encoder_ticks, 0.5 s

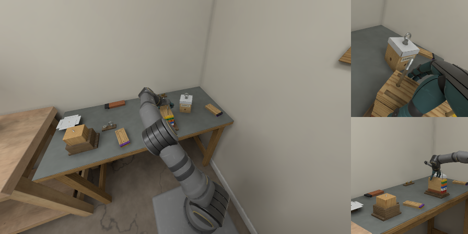R joints -37 43 -42 71 -14 61 111, 618 -8 131, 36 -1 -93, -2 -100 0, 74, tips 13 -4 104, 18 82 105, 4 83 105. Torso joints 475. Base. Camera 17 131 631, 68 -24 -69, -34 -94 0
1624,2542,1570,2855,1885,2739,3315,74,13,-4,104,18,82,105,4,83,105,475,0,0,2048

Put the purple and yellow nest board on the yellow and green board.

1590,2483,1557,2845,1868,2792,3299,72,13,-4,105,18,82,105,4,81,105,475,0,0,2048
